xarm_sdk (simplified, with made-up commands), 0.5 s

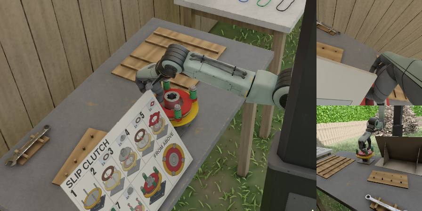R 120 568 141, 1 0 -100, 49 87 0, 12, tips 22 35 129, 23 78 131, 8 52 89, -13 48 80. Base. Camera -866 82 1149, 66 31 -69, 37 -93 -6
arm.set_servo_cartesian([119.7, 568.3, 141.2, -179.9, 0.5, 150.6])
arm.set_gripper_position(86)
arm.move_thumb(22.0, 34.6, 128.7)
arm.move_index(23.5, 78.5, 130.5)
arm.move_middle(8.4, 52.1, 89.1)
arm.move_ring(-13.4, 48.5, 79.7)
base.move(0.0, 0.0, 0.0)

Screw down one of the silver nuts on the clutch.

arm.set_servo_cartesian([118.9, 571.3, 140.7, -180.1, 0.0, 184.2])
arm.set_gripper_position(87)
arm.move_thumb(21.9, 34.5, 128.7)
arm.move_index(23.2, 78.8, 130.4)
arm.move_middle(8.4, 52.6, 88.5)
arm.move_ring(-13.4, 48.5, 79.0)
